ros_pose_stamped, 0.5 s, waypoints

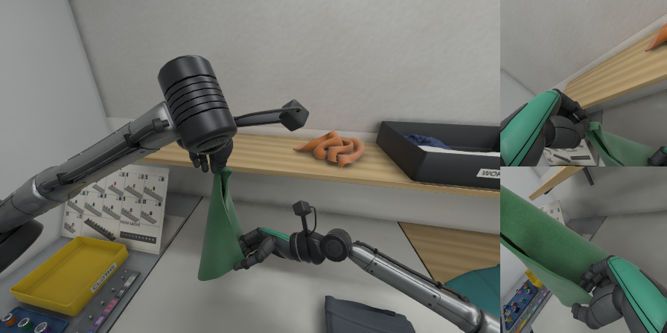R 437 30 993, -33 85 -41, 94 26 -21, 26, tips 15 27 124, 21 68 125, 4 67 125, -12 68 122, -27 70 109. L 469 59 1216, 34 6 -94, -93 -16 -34, 0, tips 19 -55 118, 21 -62 128, 5 -43 120, -13 -47 121, -27 -49 109. Base. Head 0 24. Camera 120 0 1398, 89 0 -46, 0 -100 0
right_pose: {position: {x: 0.4371, y: 0.0298, z: 0.9928}, orientation: {x: -0.554, y: -0.631, z: -0.253, w: 0.481}}
right_gripper: {position: 0.0258}
right_thumb: {thumb_x: 0.0153, thumb_y: 0.0266, thumb_z: 0.1240}
right_index: {index_x: 0.0209, index_y: 0.0675, index_z: 0.1253}
right_middle: {middle_x: 0.0039, middle_y: 0.0673, middle_z: 0.1249}
right_ring: {ring_x: -0.0123, ring_y: 0.0680, ring_z: 0.1215}
right_little: {little_x: -0.0275, little_y: 0.0701, little_z: 0.1092}
left_pose: {position: {x: 0.4690, y: 0.0587, z: 1.2159}, orientation: {x: -0.753, y: 0.635, z: -0.112, w: 0.134}}
left_gripper: {position: 0.0000}
left_thumb: {thumb_x: 0.0191, thumb_y: -0.0553, thumb_z: 0.1184}
left_index: {index_x: 0.0213, index_y: -0.0618, index_z: 0.1276}
left_middle: {middle_x: 0.0047, middle_y: -0.0426, middle_z: 0.1198}
left_ring: {ring_x: -0.0129, ring_y: -0.0472, ring_z: 0.1213}
left_little: {little_x: -0.0273, little_y: -0.0494, little_z: 0.1095}
base: {forward: 0.0000, left: 0.0000, turn_left: 0.000}
head: {pan: -0.001, tilt: 0.418}

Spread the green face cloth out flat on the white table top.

right_pose: {position: {x: 0.4370, y: 0.0296, z: 0.9929}, orientation: {x: -0.554, y: -0.631, z: -0.253, w: 0.481}}
right_gripper: {position: 0.0160}
right_thumb: {thumb_x: 0.0153, thumb_y: 0.0306, thumb_z: 0.1240}
right_index: {index_x: 0.0209, index_y: 0.0609, index_z: 0.1253}
right_middle: {middle_x: 0.0039, middle_y: 0.0615, middle_z: 0.1249}
right_ring: {ring_x: -0.0124, ring_y: 0.0613, ring_z: 0.1216}
right_little: {little_x: -0.0276, little_y: 0.0634, little_z: 0.1093}
left_pose: {position: {x: 0.4688, y: 0.0586, z: 1.2160}, orientation: {x: -0.753, y: 0.635, z: -0.112, w: 0.134}}
left_thumb: {thumb_x: 0.0198, thumb_y: -0.0752, thumb_z: 0.1050}
left_index: {index_x: 0.0194, index_y: -0.0326, index_z: 0.1146}
left_middle: {middle_x: 0.0047, middle_y: -0.0424, middle_z: 0.1197}
left_little: {little_x: -0.0272, little_y: -0.0494, little_z: 0.1095}
head: {pan: 0.000, tilt: 0.419}
